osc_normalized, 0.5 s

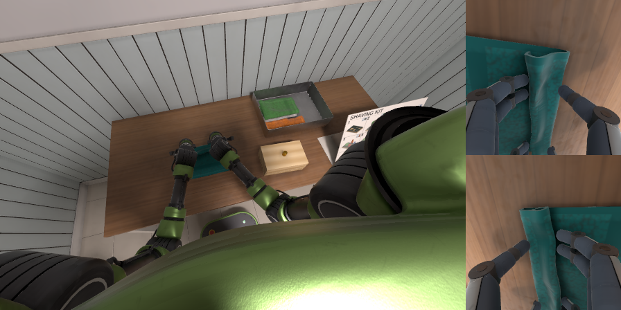R 544 -71 38, 29 -1 -96, -96 3 -29, 37, tips 0 -28 146, 12 27 146, -12 27 147. L 545 75 37, 27 0 -96, 96 -2 27, 41, tips 0 30 146, 12 -29 147, -12 -29 147. Base. Camera 91 -19 860, 41 -13 -90, -31 -95 0

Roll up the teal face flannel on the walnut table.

[0.038, 0.001, 0.004, 0.008, 0.106, -0.003, 0.22, 0.000, -0.032, 0.000, 0.000, 0.025, 0.000, 0.000, 0.025, 0.000, 0.051, 0.000, 0.005, -0.001, 0.097, 0.001, 0.21, 0.000, 0.021, 0.000, 0.000, -0.020, 0.000, 0.000, -0.021, 0.000, 0.000, 0.000, 0.000]
